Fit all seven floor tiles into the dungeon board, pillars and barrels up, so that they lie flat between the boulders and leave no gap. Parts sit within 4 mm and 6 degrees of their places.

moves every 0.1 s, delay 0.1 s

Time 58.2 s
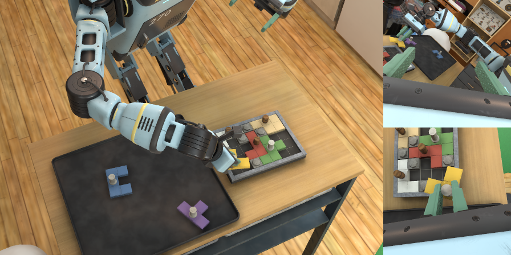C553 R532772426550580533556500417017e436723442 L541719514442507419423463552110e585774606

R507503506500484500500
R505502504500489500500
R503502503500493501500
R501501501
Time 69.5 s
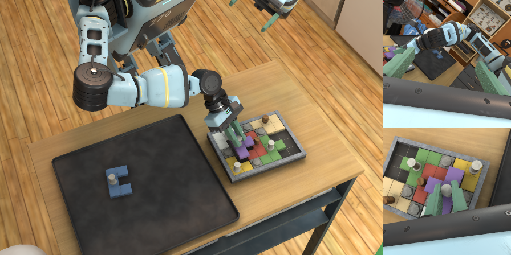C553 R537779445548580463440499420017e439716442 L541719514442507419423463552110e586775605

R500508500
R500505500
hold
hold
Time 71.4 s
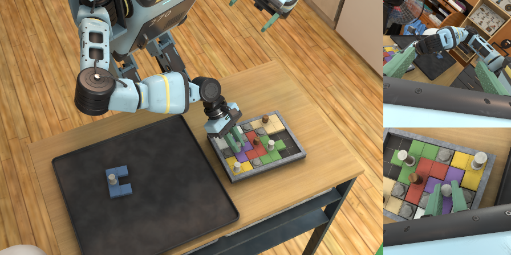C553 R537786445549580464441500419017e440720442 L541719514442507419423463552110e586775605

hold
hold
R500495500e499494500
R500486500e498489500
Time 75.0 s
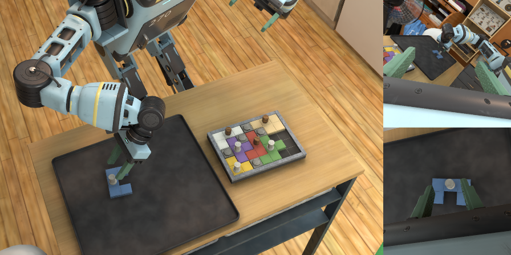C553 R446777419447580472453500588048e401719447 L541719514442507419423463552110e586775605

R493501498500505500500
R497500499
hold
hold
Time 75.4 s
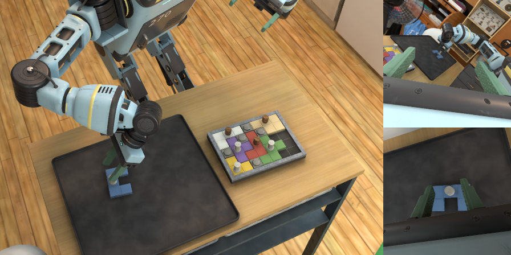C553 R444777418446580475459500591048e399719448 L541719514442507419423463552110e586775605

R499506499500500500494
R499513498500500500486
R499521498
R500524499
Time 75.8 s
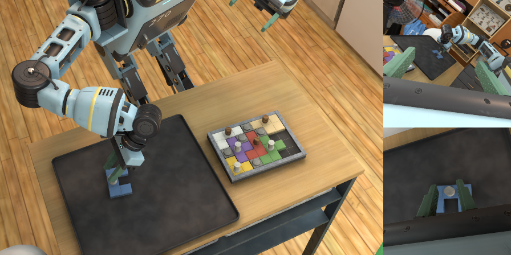C553 R443781417446580475459500591034e399720448 L541719514442507419423463552110e586775605

R500519500
R500512500
hold
hold
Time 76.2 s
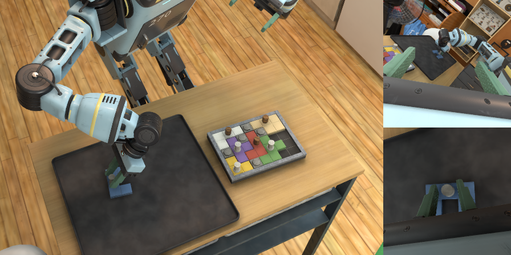C553 R443788417446580475459500591034e400723448 L541719514442507419423463552110e586775605

R500500500500500500466
hold
hold
hold
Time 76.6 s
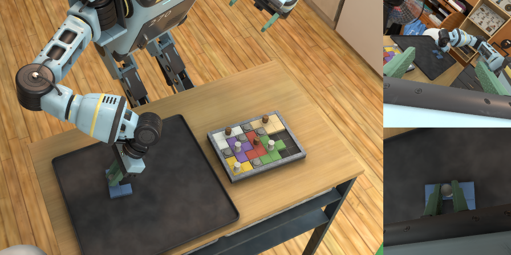C553 R443788417446580475459500591018e400723447 L541719514442507419423463552110e586775605

R500499500
R500492500
R500482500e498493501
R500473500e495490502
R500468500e495489502
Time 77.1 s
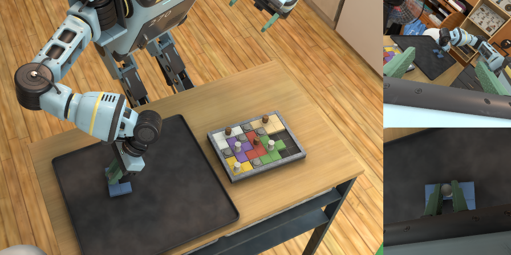C553 R443785417446580475459500591017e400721448 L541719514442507419423463552110e586774605

R500474501
R500483500
R500493500
R500498500
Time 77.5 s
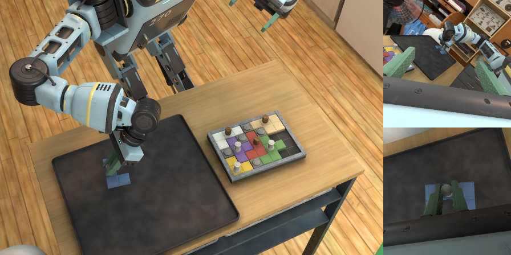C553 R443774417446580475459500591017e398718448 L541719514442507419423463552110e586775605

hold
hold
R505500500500496500500
R511500501500492500500
R518499502500487500500
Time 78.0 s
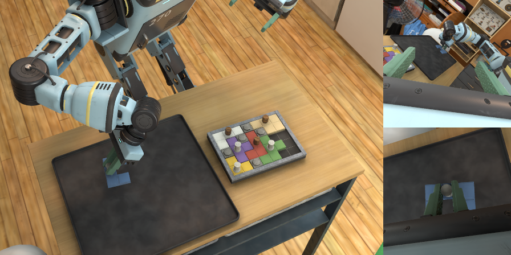C553 R444773417446580474457500590017e399718448 L541719514442507419423463552110e586774605

R524499503500483500500
R526499504500481500500
R526499503500481500500
R526500503500481500500
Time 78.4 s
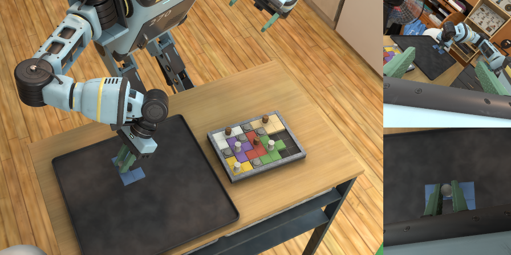C553 R453773419454580462437500578017e403717447 L541719514442507419423463552110e586774605

R527500504500481500500
R527499504500481499500
R527499504500481499500e509494497
R527499504499481500500e510494498
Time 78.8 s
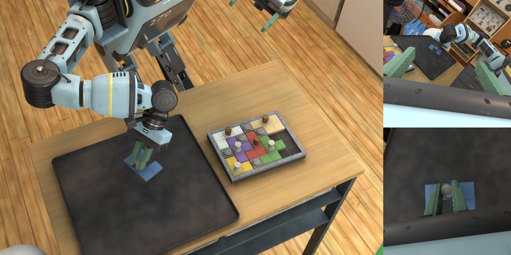C553 R465773420467581451417500556017e407717445 L541719514442507419423463552110e586774605

R527499505499481500500
R527499505500481500500
R526500505500481500500
R527499505500481500500
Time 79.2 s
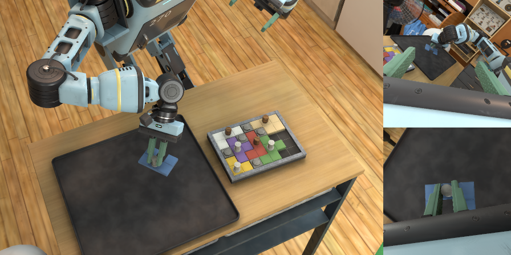C553 R477773422482580443405500530017e411715444 L541719514442507419423463552110e586775605

R527499505500482500500
R527499505500481500500
R527500506500481500500
R527500506500481499500e505496499
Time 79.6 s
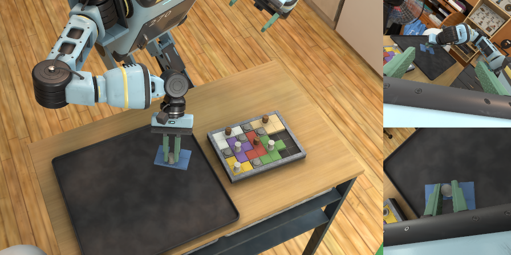C553 R489772425499580440400500502017e414715444 L541719514442507419423463552110e586775605

R527499506500481499500
R527498506500481500500
R527499506500481500500
R527499507500481500500
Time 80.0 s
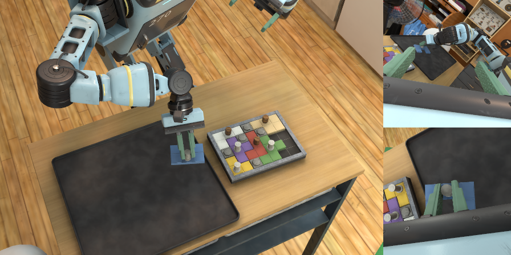C553 R500772428516580443404500473017e417714443 L541719514442507419423463552110e586775605

R527499507500481500500
R527499507500482500500
R527500507500481499500e506496499
R526500508500481499500e508497500
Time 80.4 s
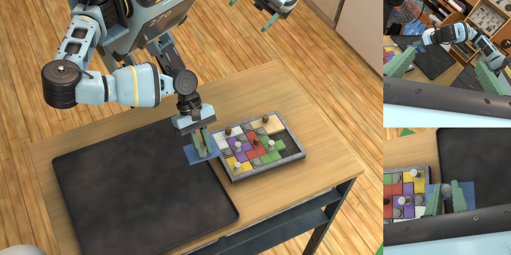C553 R512772431531580449415500447017e421714443 L541719514442507419423463552110e586775605

R526499508500481500500
R527498507500481500500
R527500508500481500500
R526499508500481500500
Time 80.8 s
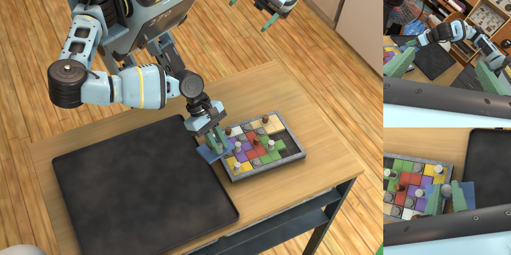C553 R524772434544580460433500425017e425714442 L541719514442507419423463552110e586775605

R525499508500481500500
R525498508500481499500e513497500
R526499509500481499500
R525499508500481500500
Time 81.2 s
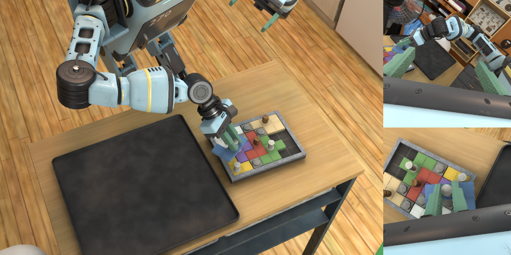C553 R535772438554580475458500409017e430713442 L541719514442507419423463552110e586774605

R525500508500481500500
R525499508500481500500
R524499509500481500500
R524499509500481500500
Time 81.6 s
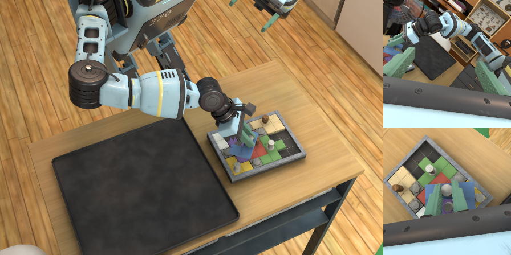C553 R546772442559581492485501401017e438714442 L541719514442507419423463552110e586774606

R524499509499481500500
R524500509499481500500
R524500509500481499500
R523501509500481499500
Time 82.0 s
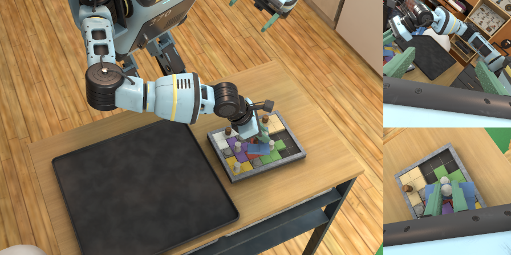C553 R557771446558581508514500401017e448717444 L541719514442507419423463552110e586774605

R523502508500481500500
R521504507499482500500
R518505507499485500500
R513504505500489500500
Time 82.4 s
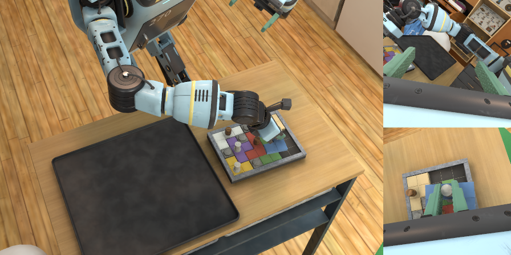C553 R567772449554580525541501409017e461723447 L541719514442507419423463552110e586774605

R508503503500493500500
hold
hold
hold
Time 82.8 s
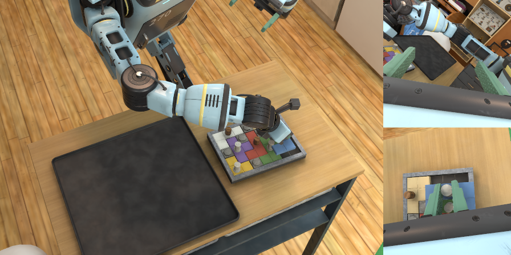C553 R571774451551580531551501414017e467725450 L541719514442507419423463552110e586774605

R503500502
R506501504
R511502507500499500500
R514504508
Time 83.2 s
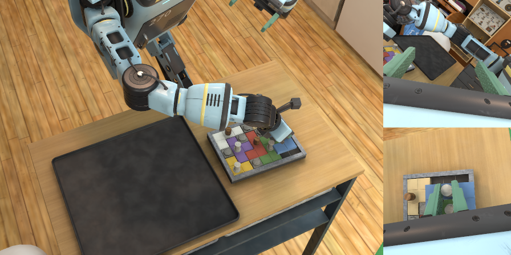C553 R572774452551580531551501414017e469725451 L541719514442507419423463552110e586774606

R512509508
R508515505
R504516502
R501513500
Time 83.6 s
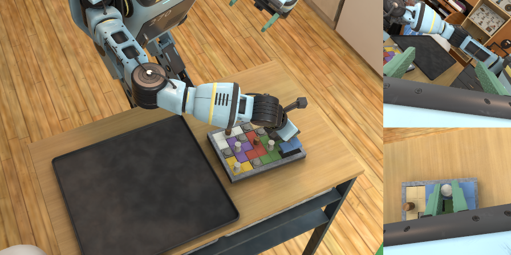C553 R577778455550580531552501415017e474728454 L541719514442507419423463552110e586774606

R500509500
R500506500
R500503500
hold
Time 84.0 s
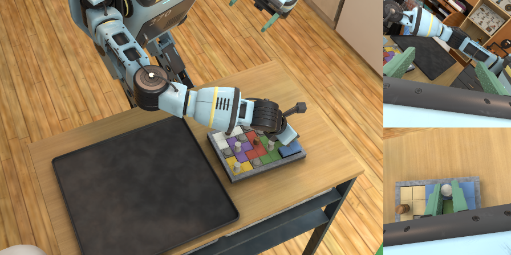C553 R577782455551580531552501415017e474730455 L541719514442507419423463552110e586774606

hold
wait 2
R500501500
R500502500
R500503500
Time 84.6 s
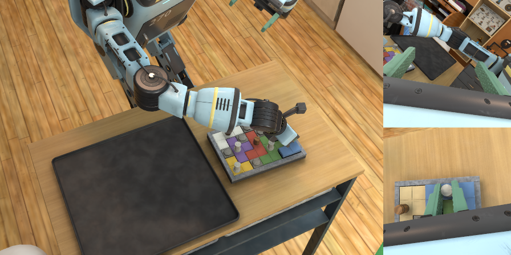C553 R577783455551580531552500415017e474730455 L541719514442507419423463552110e586774606

R500503500
R500504500
R500504500
R500505500
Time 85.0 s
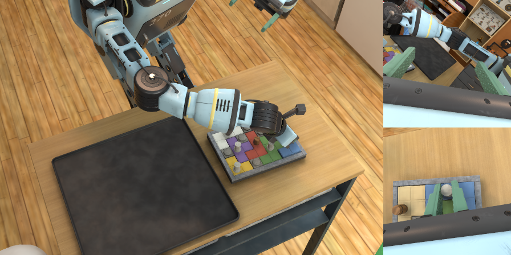C553 R577784455551580531552500415017e474731455 L541719514442507419423463552110e586774606

R500504500
hold
hold
R500500500500500500511
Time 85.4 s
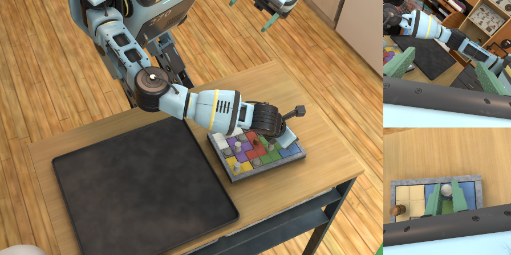C553 R577786455551580531552501415017e475732455 L541719514442507419423463552110e586774606

hold
hold
hold
R500495500
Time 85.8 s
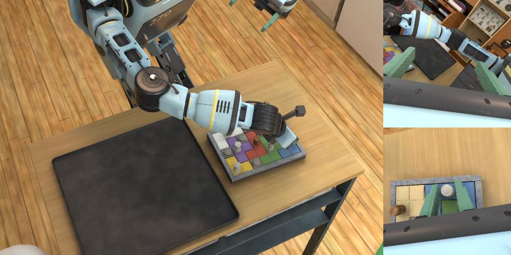C553 R577786455550580531552501415028e475732455 L541719514442507419423463552110e586774606

R500486500
R498475501e496481495
R495466502e492477493
R487462507500500500511e482478490
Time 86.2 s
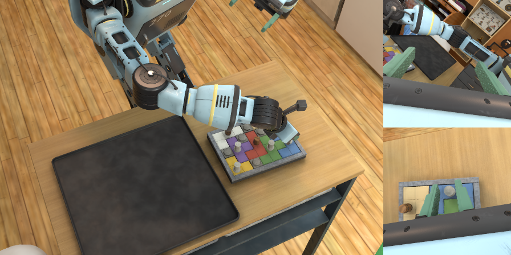C553 R577778455551580531552500414028e474728454 L541719514442507419423463552110e586775605

R474464514
R465469518500500500515
R463476519
R470480516
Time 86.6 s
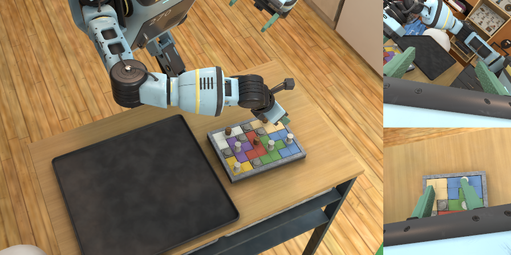C553 R565763461551580531551500414048e462719448 L541719514442507419423463552110e585774606

R480487511
R489493506
hold
R500500501500500500503
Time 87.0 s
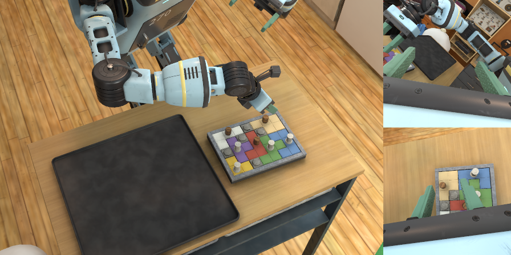C553 R557758465551580531551500414048e452715445 L541719514442507419423463552110e585774606

hold
hold
hold
hold
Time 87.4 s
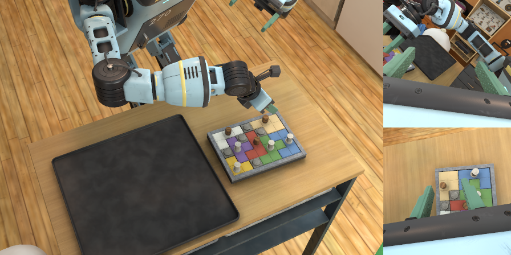C553 R557758465551580531551500414051e452715445 L541719514442507419423463552110e585774606

hold
hold
hold
hold
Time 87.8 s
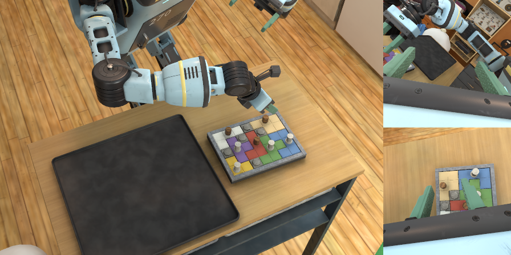C553 R557758465551580531551500414051e452715445 L541719514442507419423463552110e585774606

hold
hold
hold
hold
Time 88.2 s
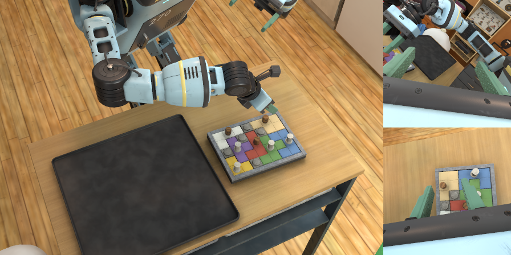C553 R557758465551580531551500414051e452715445 L541719514442507419423463552110e585774606

done
